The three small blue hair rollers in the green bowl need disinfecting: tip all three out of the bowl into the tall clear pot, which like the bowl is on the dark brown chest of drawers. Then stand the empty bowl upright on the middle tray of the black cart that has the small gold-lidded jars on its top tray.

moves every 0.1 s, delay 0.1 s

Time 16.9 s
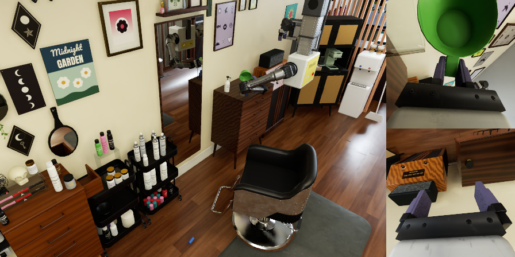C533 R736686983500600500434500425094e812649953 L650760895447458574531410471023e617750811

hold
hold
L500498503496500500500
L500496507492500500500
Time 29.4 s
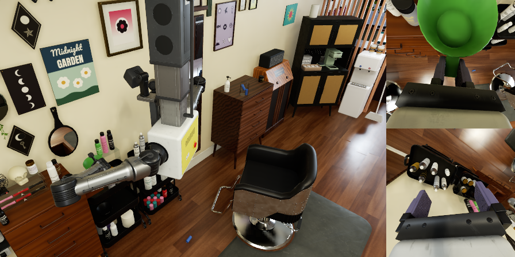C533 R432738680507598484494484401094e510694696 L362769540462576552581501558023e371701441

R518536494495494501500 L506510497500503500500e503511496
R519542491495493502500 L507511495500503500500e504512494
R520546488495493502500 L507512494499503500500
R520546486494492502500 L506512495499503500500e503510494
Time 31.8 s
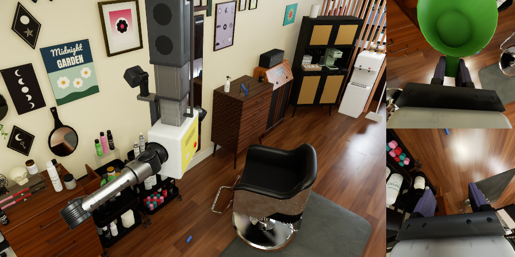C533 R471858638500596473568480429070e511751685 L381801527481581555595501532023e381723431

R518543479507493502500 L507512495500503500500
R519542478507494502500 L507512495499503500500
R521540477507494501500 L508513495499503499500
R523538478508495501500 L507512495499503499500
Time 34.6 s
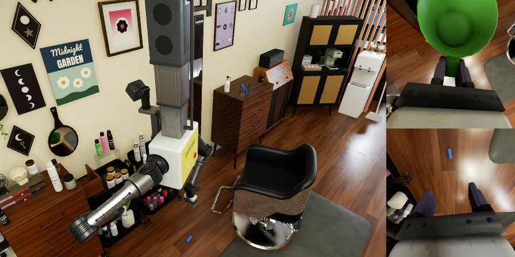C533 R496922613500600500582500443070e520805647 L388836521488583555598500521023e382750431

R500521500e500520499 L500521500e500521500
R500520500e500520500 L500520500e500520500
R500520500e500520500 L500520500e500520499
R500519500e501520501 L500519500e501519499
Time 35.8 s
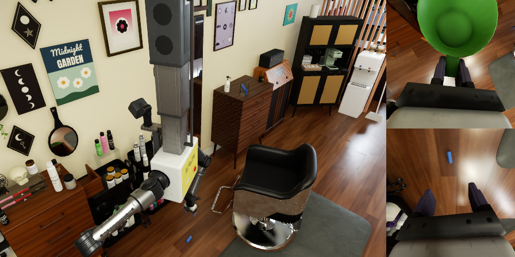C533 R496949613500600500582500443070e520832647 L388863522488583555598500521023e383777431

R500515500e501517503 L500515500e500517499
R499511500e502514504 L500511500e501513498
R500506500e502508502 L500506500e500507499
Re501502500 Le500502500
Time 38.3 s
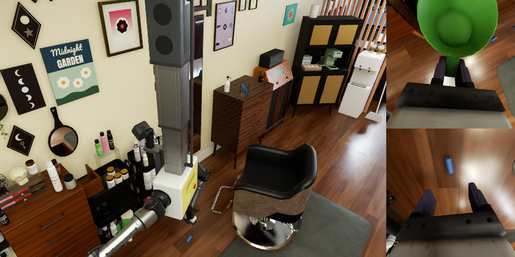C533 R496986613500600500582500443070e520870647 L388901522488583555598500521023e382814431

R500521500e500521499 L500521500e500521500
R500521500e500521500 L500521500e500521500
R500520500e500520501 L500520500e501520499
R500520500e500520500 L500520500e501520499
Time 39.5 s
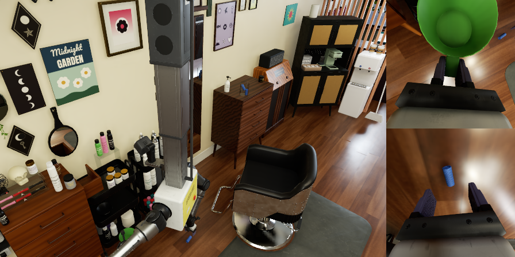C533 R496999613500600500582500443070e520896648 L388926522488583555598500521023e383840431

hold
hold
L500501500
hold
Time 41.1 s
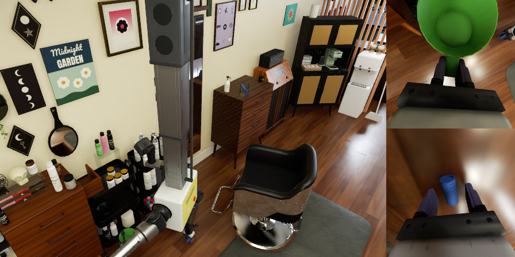C533 R492999611499600500584501445055e505910627 L388927521488583555598500521023e382841431

R500504500500500500497
hold
hold
R500500500500500500497
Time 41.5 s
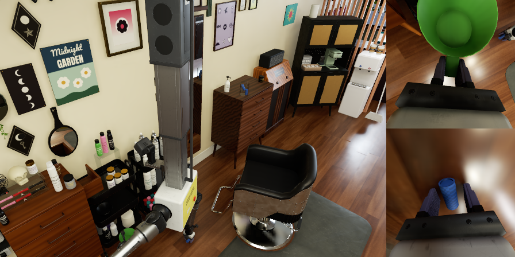C533 R492999611499600500584501445052e504911626 L388927522488583555598500521023e382841431

hold
R500501500500500500497
hold
R500500500500500500497
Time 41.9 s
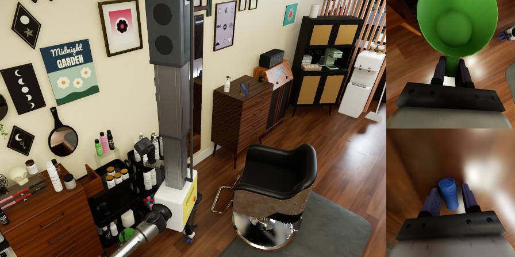C533 R493999611499600500584501445046e504911626 L388927522488583555598500521023e382841431

hold
R500500500500500500497
R500500500
R500500500500500500497
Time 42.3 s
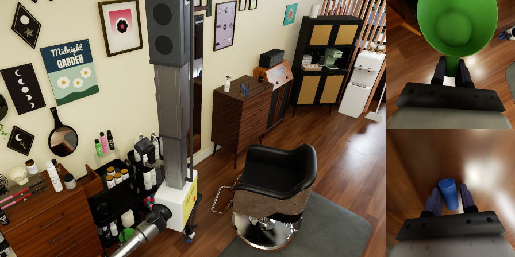C533 R493999611499600500584501445040e504911626 L388927522488583555598500521023e382841431

hold
R500500500500500500497
hold
R500500500500500500497
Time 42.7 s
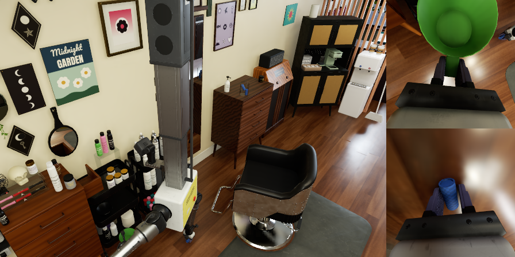C533 R493999611499600500584501445034e504911626 L388927522488583555598500521023e382841431

hold
R500500500500500500497
hold
R500500500500500500497
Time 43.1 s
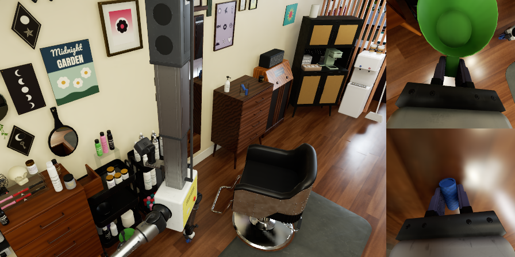C533 R493999611499600500584501445028e504911626 L388927522488583555598500521023e382841431

hold
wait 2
R500497500
R500493500
R500487500
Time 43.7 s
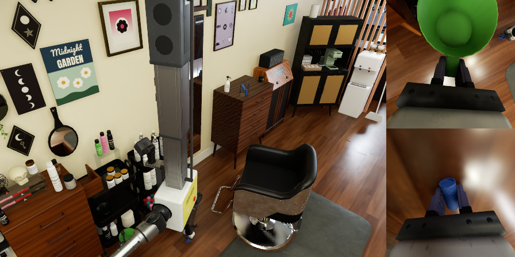C533 R492999611499600500584501445027e504910626 L388927522488583555598500521023e382841431

R500482501
R497476500
R492472498499499500500
R484470495498497500500
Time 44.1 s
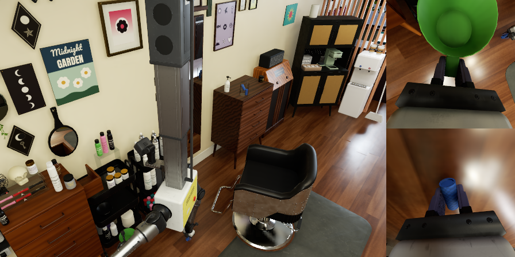C533 R492999611500600500584501445027e511906635 L388927522488583555598500521023e382841431

R477470492498496500500
R469470489497495501500
R464470487496494501500e485494521
R459470487496493501500
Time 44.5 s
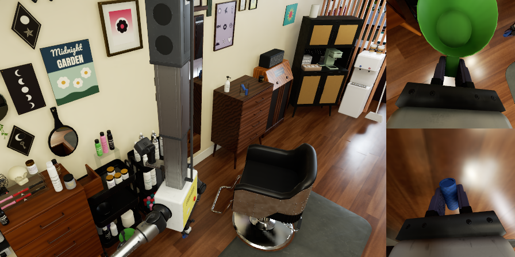C533 R483999608499600497587499450027e512901646 L388927522488583555598500521023e382841431

R457471487496493501500
R457471485496493501500
R459471485496493501500
R459470485496493500500
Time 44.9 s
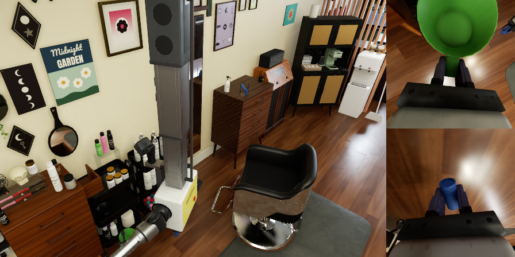C533 R465999602498600491591498459027e503900653 L388927522488583555598500521023e382841431

R458470486496493500500
R458471487496493501500
R458470486496493501500
R459470485496493501500
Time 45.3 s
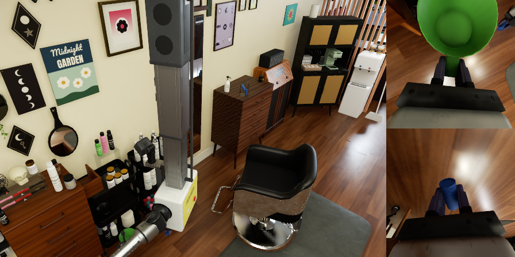C533 R447988595499599485595496470027e492900656 L388927522488583555598500521023e382841431

R459470485495493501500
R461469486495493501500
R465467486496493501500
R470463485496493500500 L500500500
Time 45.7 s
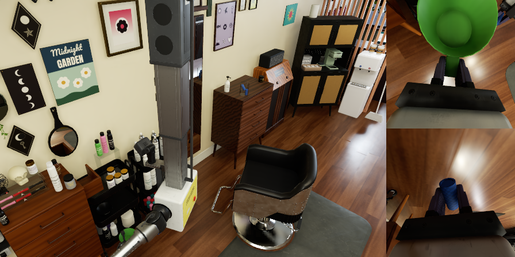C533 R429975589500598478598496480027e480900656 L388927521488583555598500521023e382841431

R474460485496493500500
R479456484496493501500
R484454483496492501500
R487453484495492501500
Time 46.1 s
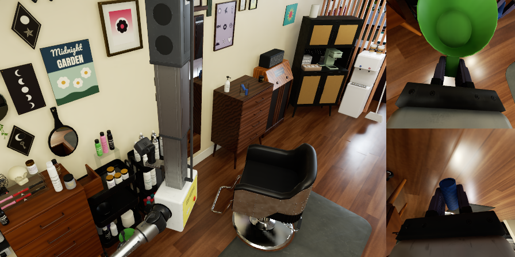C533 R417957582502596473600496491027e469898656 L388927521488583555598500521023e383841431

R487452484495493501500
R486453482496493501500
R485455480496493500500
R483458478496493500500
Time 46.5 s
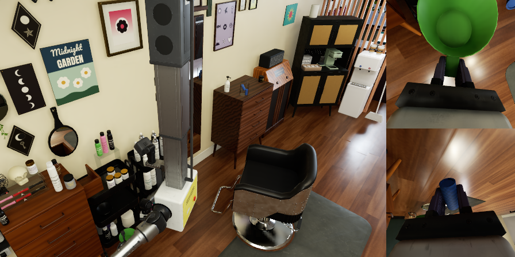C533 R412936575504594467600497503027e458896656 L388927522488583555598500521023e383841431

R482461476496493501500
R480467475496494501500
R477472474497495500500
R475479475498496500500
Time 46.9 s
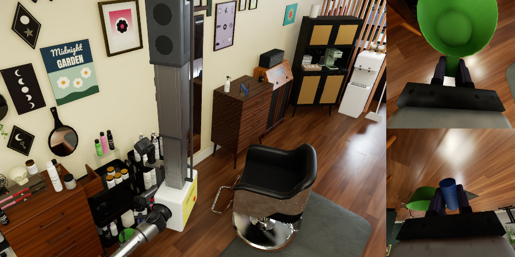C533 R403917563507592461599499515027e440893646 L388927522488583555598500521023e383841431

R473486476498497500500
R472494479498498500500
R473499482499498501500
R476502485499499501500
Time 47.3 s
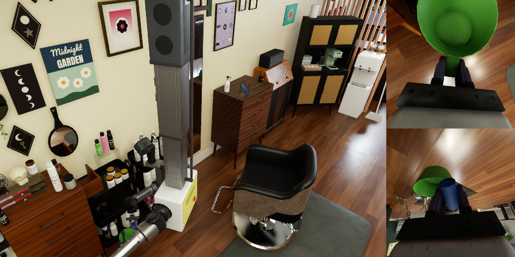C533 R392912554509591459598499519027e432891639 L388927521488583555598500521023e383841431

R481503489499499500500
R486502492
R491501495
R496501498
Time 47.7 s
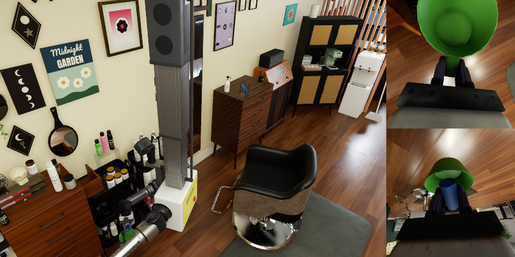C533 R383913548509591459598499521027e425889632 L388927521488583555598500521023e383841431

R499501500
hold
hold
R500502499500502500500
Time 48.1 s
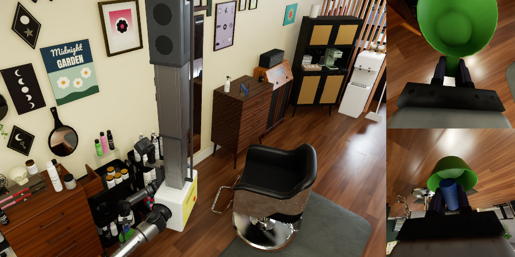C533 R382913548509591459598499520027e425889631 L388927522488583555598500521023e383841431

R501504498500504500500
R502506497500507501500
R503509496500509501500
R504512494500511500500
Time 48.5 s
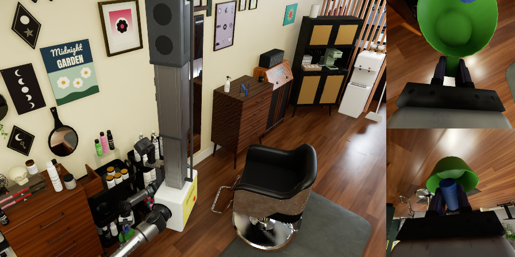C533 R383915547506591458599500514027e427890631 L388927521488583555598500521023e383841431

R504513493500512500500
R502514493500511500500
R502516492500508500500
R501517492500505500500
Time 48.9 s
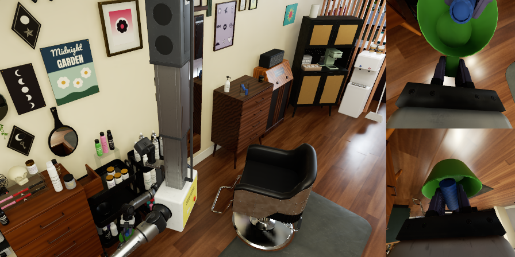C533 R384921544499591458600500498027e431894629 L388927521488583555598500521023e383841431

R500516493
R499513494
R499510495500500501500
R500506497
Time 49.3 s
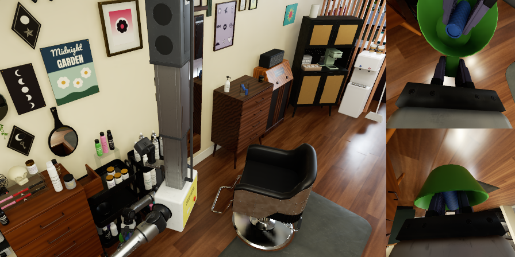C533 R384928541497591458600500493027e433897626 L388927521488583555598500521023e383841431

R500503499500500500514
hold
hold
hold
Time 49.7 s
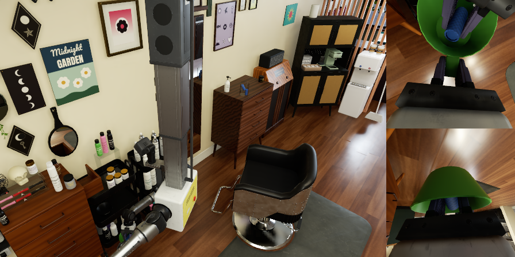C533 R384929540497591458600500493027e434897625 L388927521488583554598500521023e382841431

hold
hold
hold
R500498501
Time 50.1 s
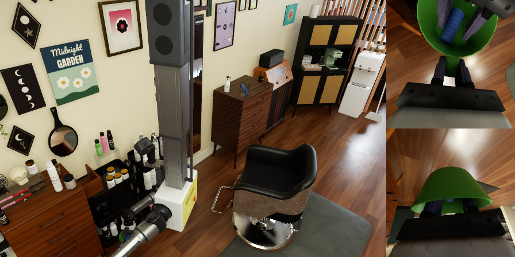C533 R384929540497591458600500493041e434897625 L388927521488583555598500521023e383841431

R500494502
R500489504
R501485506
R501479509
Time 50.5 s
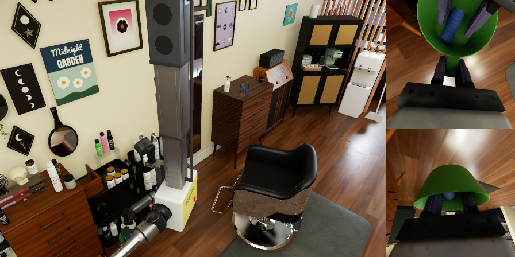C533 R384927541497591458600500493041e433896626 L388927521488583555598500521023e383841431

R501475511
R501475511
R501477509
R500483506
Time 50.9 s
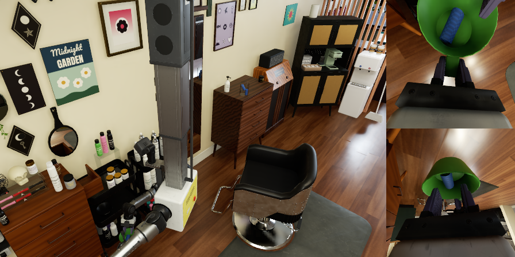C533 R385917546497591458600501493041e432894630 L388927522488583555598500521023e383841431

R500488504
hold
hold
hold
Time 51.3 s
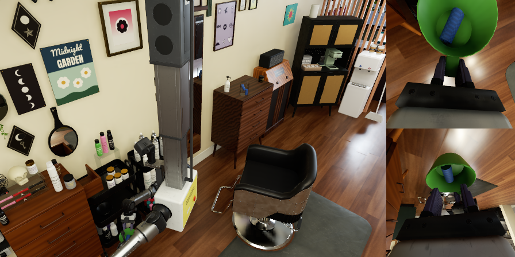C533 R385911548497591458600501493041e430892632 L388927521488583555598500521023e383841431

R500500500
hold
R502499504501501500500
R505499509501502499500
R510499516502503499500
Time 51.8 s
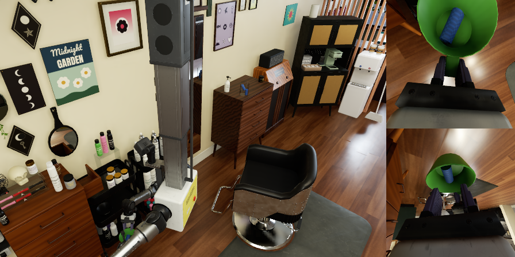C533 R385911548496591458600500492041e430892633 L388927521488583555598500521023e383841431

R514499523503504499500
R518499530504505498500
R521499535505506498500e520501525
R523500538506507498500e524501527 L499498502500500499500
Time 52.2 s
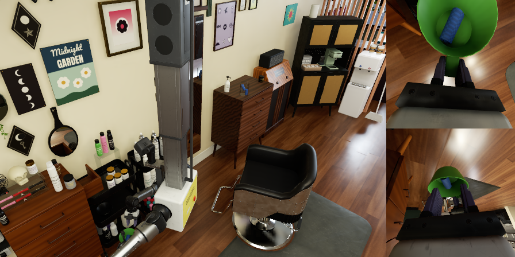C533 R391910558496593462599499486041e435893640 L388927521488583555598500521023e383841431

R525502539506507498540 L498495503
R526505539506506498540 L497492505500499499500
R526507539506506497540 L496488507500498498500
R527510539506507497540 L495484510500497497500
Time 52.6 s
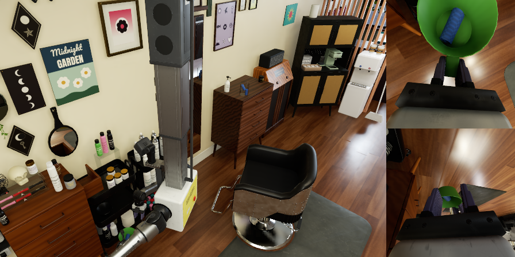C533 R402911575495596471597498476041e447892653 L387925523489583554598499521023e381840431

R527512538506507498540 L493482511500497497500
R528513539506507498536 L492479513501497497500
R528513538505507498500 L492476514501496496500
R528513538505507498500 L492475515500496496500
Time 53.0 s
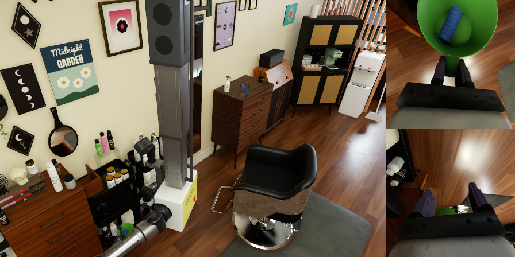C533 R413916592496598481594497466076e462889666 L385917527491583554597494526023e378835434

R528513538506506497500 L491475515500496496500
R527513539506506497500 L491475515500496496500
R527513538506507498500 L491475515500496496500
R527513537506507498500 L491475515500496496500
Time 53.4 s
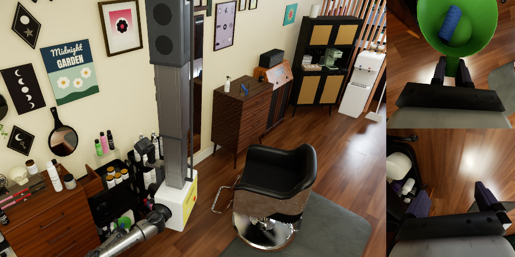C533 R426922609498599489590497456094e478881678 L381906534492584554594488532023e373828438

R526512535505506498500 L491476515500496497500
R522510530504505499500 L491476515500496497500
R517508524504504499500 L491475515501495496500e495487509
R512505516503503499500 L491477513501496496500
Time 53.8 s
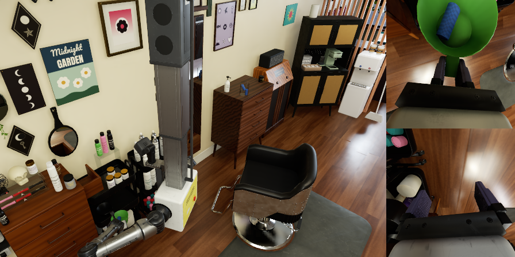C533 R437927625499600497585499448094e492870686 L377895540494585553591483538023e370820443

R507503510501502499500 L492480511500497497500
R503502504 L494483509500497498500
R501501502 L495487508500498498500
R501500500501500500500 L496491506501499498500
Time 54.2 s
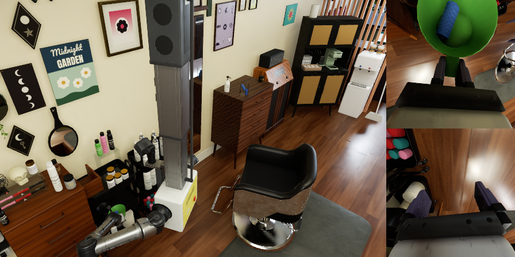C533 R440929630500600499584499445094e496866688 L374885546495585553588478543023e367813447

L498494504501499499500
R500500499
L500499500
L500499500500500500500
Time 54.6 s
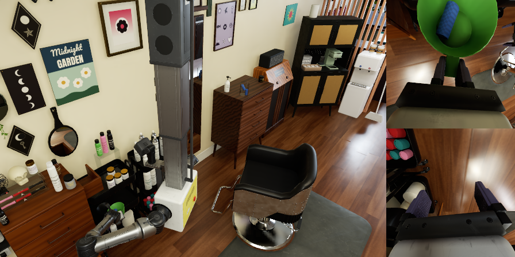C533 R441929630500600500584500445094e496866688 L373883547496584553587477544023e367812448

hold
hold
R500498500e501497499 L500499500e499498501
R500495500e501494499 L500496500
